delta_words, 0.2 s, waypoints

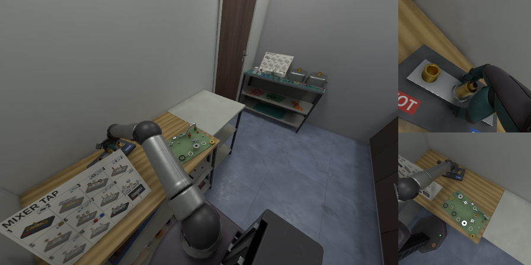R -567 712 572, -2 100 -5, -92 0 38, 46, tips 16 16 124, 24 78 125, 6 78 125, -10 43 56, -22 42 51. Base. Camera 756, 0 68 73, 100 0 0

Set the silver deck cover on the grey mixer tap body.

R down 1 tipaway 0 close 14t500507499i500496500m500495500r500499500l500500500 B500500500
